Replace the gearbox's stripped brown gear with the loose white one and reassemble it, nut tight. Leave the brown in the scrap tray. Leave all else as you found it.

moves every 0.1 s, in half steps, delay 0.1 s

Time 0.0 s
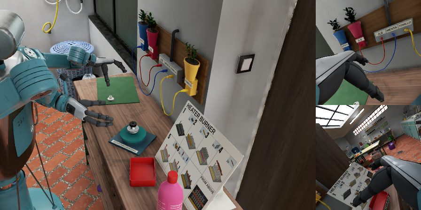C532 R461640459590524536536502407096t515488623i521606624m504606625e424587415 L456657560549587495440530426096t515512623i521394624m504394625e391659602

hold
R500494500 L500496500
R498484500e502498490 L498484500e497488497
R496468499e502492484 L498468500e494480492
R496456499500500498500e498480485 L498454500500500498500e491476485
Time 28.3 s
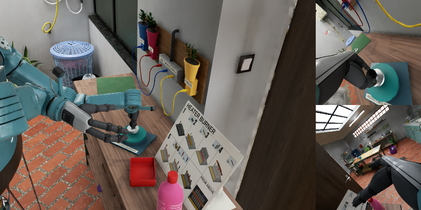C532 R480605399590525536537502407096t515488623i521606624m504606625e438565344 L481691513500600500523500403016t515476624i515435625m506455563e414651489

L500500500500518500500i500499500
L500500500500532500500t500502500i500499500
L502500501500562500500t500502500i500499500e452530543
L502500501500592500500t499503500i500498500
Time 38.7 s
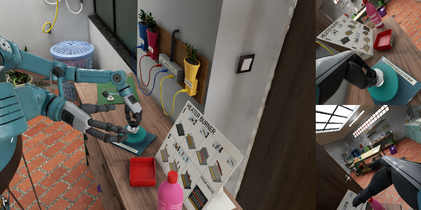C532 R480605399590525536537502407096t515488623i521606624m504606625e438565344 L481691512499600501416499554015t515475624i515434625m507456566e392641532

L499500502498396499500
L501500502500394500500e500552446
L501498502500394500500
L499498502500392500500
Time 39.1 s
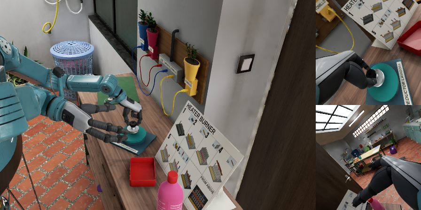C532 R480605399590525536537502407096t515488623i521606624m504606625e438565344 L481691512500600500401500483015t515475624i515434625m507456563e387650526

L499498502502392501500
L499498502502392501500
L499496502501392502500
L499496502501394502500
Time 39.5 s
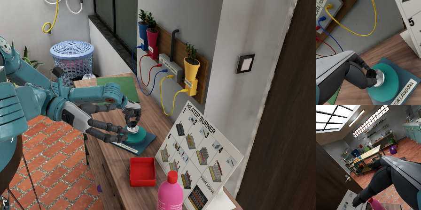C532 R480605399590525536537502407096t515488623i521606624m504606625e438565344 L481691513501600499441500419015t515475624i515435625m507456563e396657508

L500496500502402501500e574468439
L498496499502416501500
L498496499502438501500
L500496500500466500500
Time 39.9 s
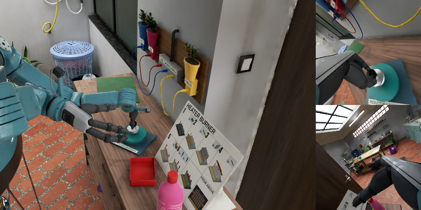C532 R480605399590525536537502407096t515488623i521606624m504606625e438565344 L481691513500600500507500400015t515475625i515435625m507456563e410652495

L500496500500486500500
hold
hold
hold
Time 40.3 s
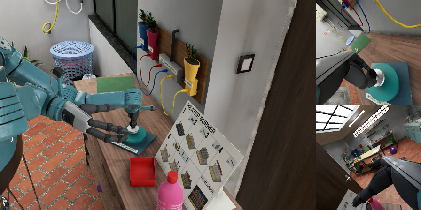C532 R480605399590525536537502407096t515488623i521606624m504606625e438565344 L481691513500600500523500403015t515475625i515435625m507456563e414650492

hold
hold
L500500500
hold
hold
hold
L500500500
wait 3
L500498500500502500500t501483495i503516495m500499500
L500496500500506500500t500494499i501506499m500499500
L500494500500516500500t500501500i500499500m500501500
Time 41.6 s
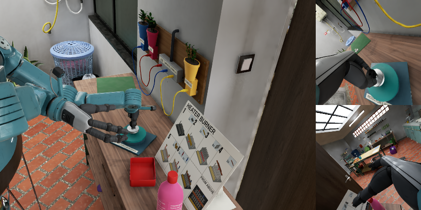C532 R480605399590525536537502407096t515488623i521606624m504606625e438565344 L481691513500600500522500402016t515475624i516434626m507455563e414650492

L500496500500532500500t500501500m500501500
L499498502501562498500t500501500i500499500
L501500502501592498500t500502500i500498500
L500500500500606500500t499505500i500494500m500500502
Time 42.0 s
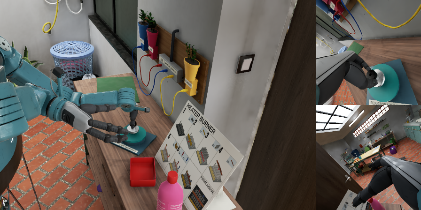C532 R480605399590525536537502407096t515488623i521606624m504606625e438565344 L481691513500600500489500401019t516478625i515432626m507456563e408654496

L500502500499608502500t499507499i500492499m500501506e426508586
L500502500500610500500t499506499m499501508
L501502498498610499500t500501500i500497500
L501500498498610499500m500499505
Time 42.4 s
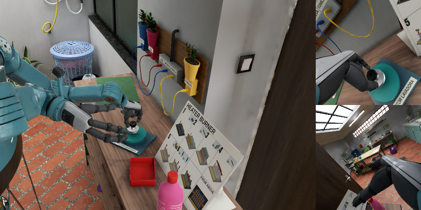C532 R480605399590525536537502407096t515488623i521606624m504606625e438565344 L481691513500600501422500437029t515485624i515424625m506457570e393656512

L500500500498608499500t500498500
L500500500498608499500m500500503
L500500500498608499500
L501500502498606499500m500500501
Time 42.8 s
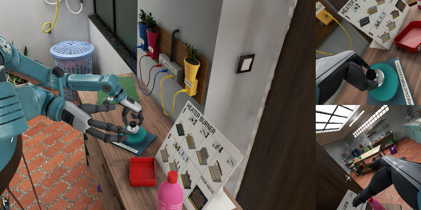C532 R480605399590525536537502407096t515488623i521606624m504606625e438565344 L481691512500600501401499511027t515483624i515424626m506457574e387648528

L501500502498604499500
L502498501498606499500
L501498498498606499500
L501500498498598499500
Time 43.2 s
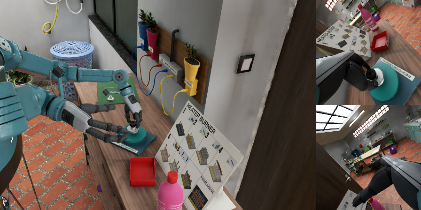C532 R480605399590525536537502407096t515488623i521606624m504606625e438565344 L481691512500600500435500576027t515483624i515424626m506457574e395640531

L501500498500582500500
L500498500500550500500
L500498500500520500500
hold
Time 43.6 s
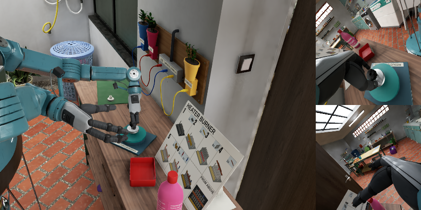C532 R480605399590525536537502407096t515488623i521606624m504606625e438565344 L481691512500600499478501598027t515483624i515424626m506457574e411633523

hold
hold
Lt500495500i500505500
hold
Li500505500
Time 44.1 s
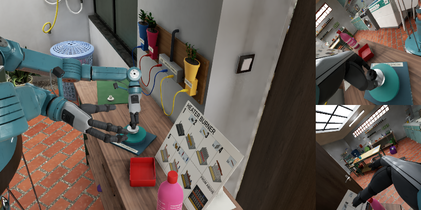C532 R480605399590525536537502407096t515488623i521606624m504606625e438565344 L481691512500600499479501598024t515480624i515426626m506457574e412633523

Lt500496500i500506500
Li500506500
Lt500496500i500506500
Lt500498500i500504499
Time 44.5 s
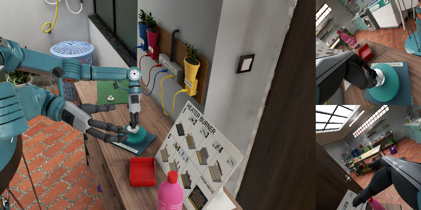C532 R480605399590525536537502407096t515488623i521606624m504606625e438565344 L481691512500600499479501598018t515477624i515432626m506457574e412633523

Lt500490498i501511497m500500498
Lt501482495i503518494m500500497
Lt501479494i503520493m500500497
L500500500500488500500t502479494i503521493m500500497
L500500500500462500500m500500497
L499500502500434500500m500500497
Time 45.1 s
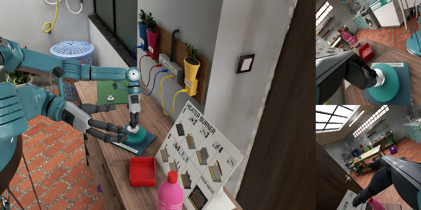C532 R480605399590525536537502407096t515488623i521606624m504606625e438565344 L481691512500600500473500596015t515475624i515434625m507456570e411633523

L499500502500412500500m500500497
L499500502500402500500
L499500502500400500500m500500497
L499500502500400500500
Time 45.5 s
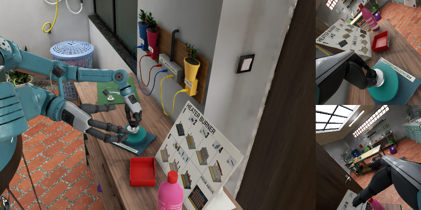C532 R480605399590525536537502407096t515488623i521606624m504606625e438565344 L481691512499600500421499562015t515475624i515434625m507456567e395640531

L499500502501400498500m500500497
L499500502501398498500e478542472
L499500502500396500500
L499500502500394500500m500499499
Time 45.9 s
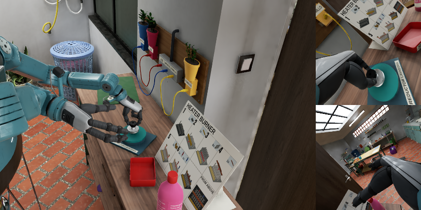C532 R480605399590525536537502407096t515488623i521606624m504606625e438565344 L481691512500600500400500495015t515475624i515434625m507456564e387645531

L499500502500394500500
L499498502502394501500
L499498502502392501500
L499498502501392502500
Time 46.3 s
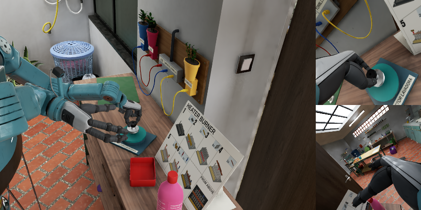C532 R480605399590525536537502407096t515488623i521606624m504606625e438565344 L481691513501600499431500428016t515475624i515434625m507455563e392655516

L499496502501394502500
L500496500501398502500e577476427
L498496499501412502500
L498496499501432502500
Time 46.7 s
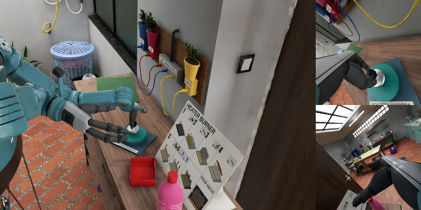C532 R480605399590525536537502407096t515488623i521606624m504606625e438565344 L481691513501600499498499400016t515476624i515435625m507455563e406654499

L500496500501460502500
L500496500502484501500
hold
hold
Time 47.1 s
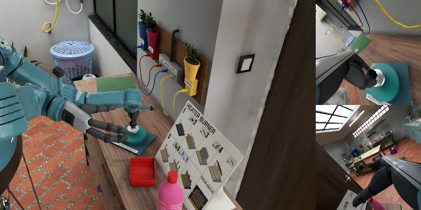C532 R480605399590525536537502407096t515488623i521606624m504606625e438565344 L481691513500600500523500403016t515476624i515435625m507455563e414650493

hold
L500496500
hold
hold
L500500500
hold
hold
hold
L500500500
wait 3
L500498500500502500500t502481495i503517495
L500496500500504500500t501492498i501507498
L500496500500516500500t500501500i500499500
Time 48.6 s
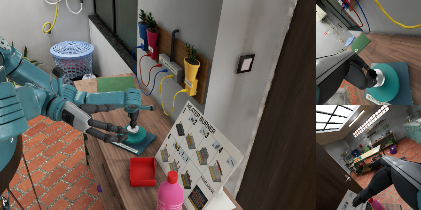C532 R480605399590525536537502407096t515488623i521606624m504606625e438565344 L481691513500600500522500402016t515476624i515435625m507455563e414650493

L500496500500532500500
L501498502500564500500t499502500i500499500
L502500501500594500500t499502500i500498500
L500502500500610500500t499504500i500495500m500500501e421520583
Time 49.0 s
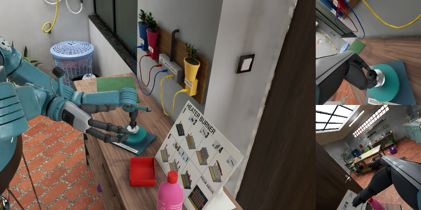C532 R480605399590525536537502407096t515488623i521606624m504606625e438565344 L481690513500600500497500400019t515478624i515433625m507455563e408653497

L498502499500614500500t499507500i500492500m500501505
L500502500500614500500t500505500m500500506
L501502498498614501500t500501500m500500506
L501500498498614501500m499500506
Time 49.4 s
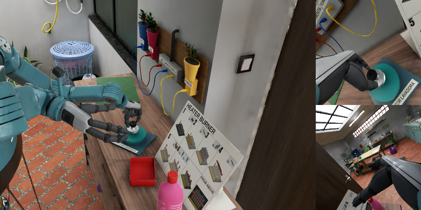C532 R480605399590525536537502407096t515488623i521606624m504606625e438565344 L481691513500600501426501433029t514484624i515425625m507456567e393655515

L501500498498614499500
L500500500498610499500m500500503
L500500500498606499500t500499500e512442551
L499500502498602499500m500500501
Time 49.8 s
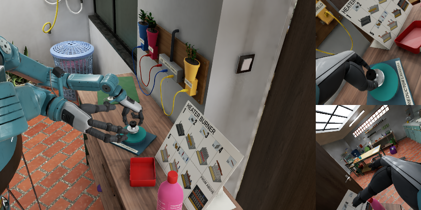C532 R480605399590525536537502407096t515488623i521606624m504606625e438565344 L481691512499600501400499508028t515483624i515424625m506456573e387646530

L501500504498598499500
L501500502498600501500
L501500498498608501500
L501498496498606499500
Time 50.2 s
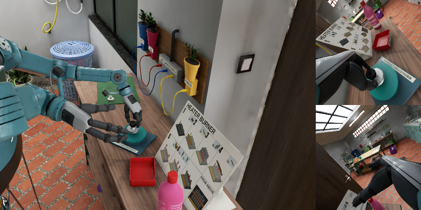C532 R480605399590525536537502407096t515488623i521606624m504606625e438565344 L481691513499600501430499572028t515483624i515424625m506456574e396638532

L501500496499594498500
L501500498500568500500
L498498499502534501500
hold
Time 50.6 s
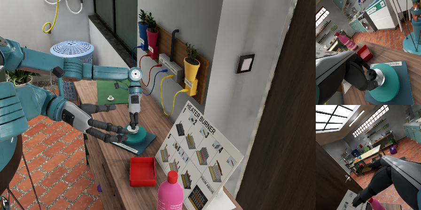C532 R480605399590525536537502407096t515488623i521606624m504606625e438565344 L481691512500600499489501599028t515483624i515424625m506456574e416630521

hold
hold
Lt500497500i500503500
Lt500495500i500505500
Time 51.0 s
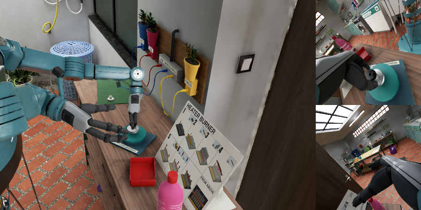C532 R480605399590525536537502407096t515488623i521606624m504606625e438565344 L481691512500600500493500600028t515483624i515424625m506456574e417629520

Lt500495500i500505500
Lt500496500i500506500
Lt500496500i500506500
Lt500496500i500506500
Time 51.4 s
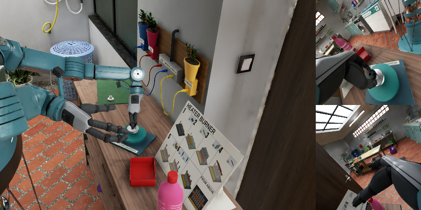C532 R480605399590525536537502407096t515488623i521606624m504606625e438565344 L481691512500600500493500600020t515478624i515429626m506456574e417629520

Lt500501500i500506500
Lt501496499i501505499
Lt501487497i502512496m500500498
Lt502479494i503519493m500500497
L500500500500496500500t502479494i503520493m500500497
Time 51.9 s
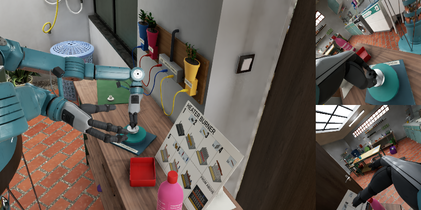C532 R480605399590525536537502407096t515488623i521606624m504606625e438565344 L481691512500600500493500600015t515476624i515434625m506456573e417629520

L502500501500472500500t502479494m500500497
L502500501500446500500m500500497
L501500502500418500500m500500497
L501500502498400499500m500500497
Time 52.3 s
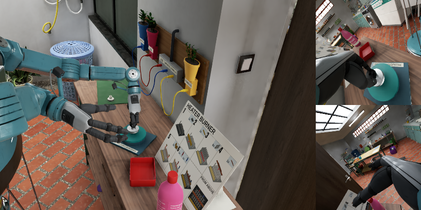C532 R480605399590525536537502407096t515488623i521606624m504606625e438565344 L481691512499600501467499594015t515475624i516434625m506456569e410633524

L499500502499396498500
L499500502499398498500m500500497
L501500502498400499500
L501500502498402499500m500500497e464528495
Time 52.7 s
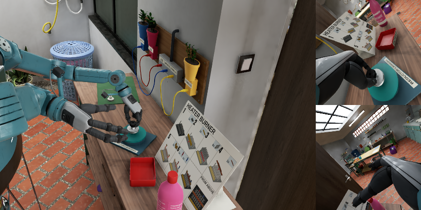C532 R480605399590525536537502407096t515488623i521606624m504606625e438565344 L481691512500600500412500548015t515475624i516434625m506456565e392639533

L500500500500400500500
L500500500500396500500
L501500502500392500500
L501498502500388500500
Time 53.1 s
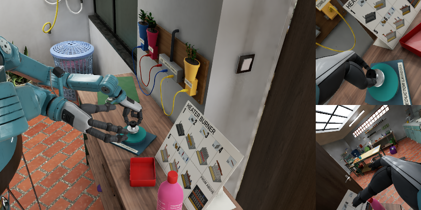C532 R480605399590525536537502407096t515488623i521606624m504606625e438565344 L481691512500600500403500478015t515475624i516434625m506456563e387647529

L501498502502388501500
L499498502502388501500
L499496502502388501500
L499496502501388502500
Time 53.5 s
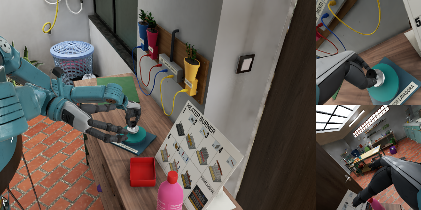C532 R480605399590525536537502407096t515488623i521606624m504606625e438565344 L481691513501600499448500414015t515475624i516434625m506456563e396655512

L499496502501398502500
L500496500502414501500e566468445
L500496500502440501500
L500496500502468501500
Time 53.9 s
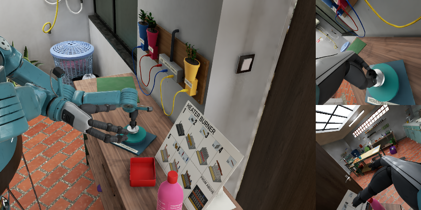C532 R480605399590525536537502407096t515488623i521606624m504606625e438565344 L481691513500600500514500401015t515475624i516434625m506456563e411652497

L500496500500488500500
hold
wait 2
Lt504479494m500499499
hold
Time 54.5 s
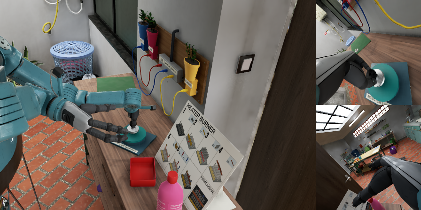C532 R480605399590525536537502407096t515488623i521606624m504606625e438565344 L481691513500600500523500403015t515475624i516434625m506456563e414649494

hold
L500500500
hold
hold
hold
L500500500
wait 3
L500498500500502500500t502485496i501514496
L500496500500506500500t501496499i501504499
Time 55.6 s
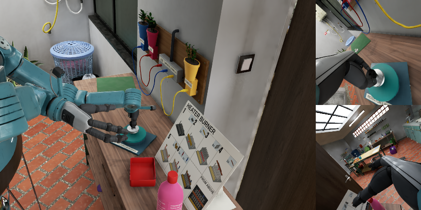C532 R480605399590525536537502407096t515488623i521606624m504606625e438565344 L481691513500600500523500403015t515475624i516434625m506455562e414649494

L500496500500516500500t500501500i500499500
L500496500500532500500t500501500i501499500
L501498502500562500500t499502500i500499500
L501500502500592500500t499502500i500498500
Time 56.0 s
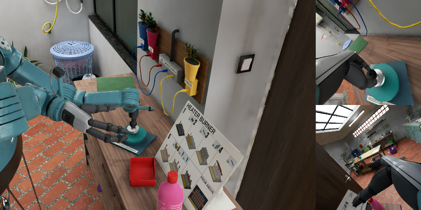C532 R480605399590525536537502407096t515488623i521606624m504606625e438565344 L481690513500600500510500401018t516477624i515432625m506455562e411651496

L500502500500606500500t499506500i500494500m500501502e424518584
L498502499500610500500t499506500i500493500m500501507
L500502500500610500500m500501509
L501500498500612500500t500501500m500501507
